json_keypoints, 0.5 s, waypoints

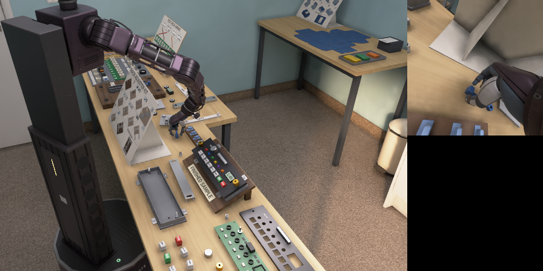R 329 -238 783, 0 0 -100, -68 74 1, 16, tips 12 20 104, 13 59 105, 5 37 62, -8 34 55, -18 33 50. Base. Camera -718 -1188 1707, 66 50 -55, 60 -80 0
{"arm": {"points": [329.3, -238.3, 903.4, 341.0, -251.0, 783.3, 316.7, -224.7, 783.5], "thumb": [12.4, 19.7, 104.1], "index": [12.8, 59.2, 105.2], "middle": [5.4, 36.9, 62.0], "ring": [-7.9, 33.6, 54.9], "little": [-17.8, 32.5, 50.2]}, "base": [0.0, 0.0, 0.000]}

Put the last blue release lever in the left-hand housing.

{"arm": {"points": [328.7, -238.5, 901.6, 338.6, -249.0, 781.6, 318.6, -227.3, 781.6], "thumb": [12.4, 23.6, 104.1], "index": [12.8, 55.2, 105.2], "middle": [5.4, 36.9, 61.9], "ring": [-7.9, 33.7, 54.5], "little": [-17.6, 32.5, 50.3]}, "base": [0.1, 0.1, 0.000]}
